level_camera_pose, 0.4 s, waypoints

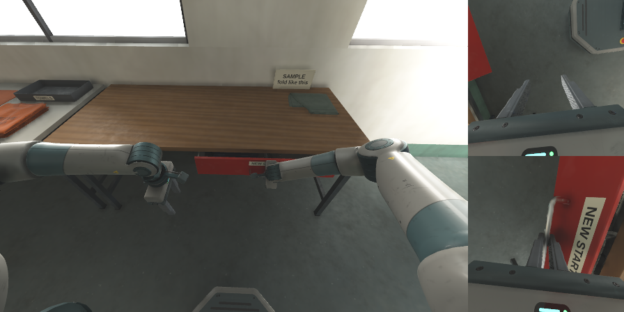R 176 769 585, 2 83 56, 3 -56 83, 12. L -223 581 326, 1 99 11, -4 11 -99, 72. Base. Head 2 46. Camera 1444, 0 72 69, 100 0 0
R544692396502583556503444583012 L444645332501599511496511401072 B500500500 E500500

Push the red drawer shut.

R545692403502582557504442582008 L444645332501599510496510401072 E501500
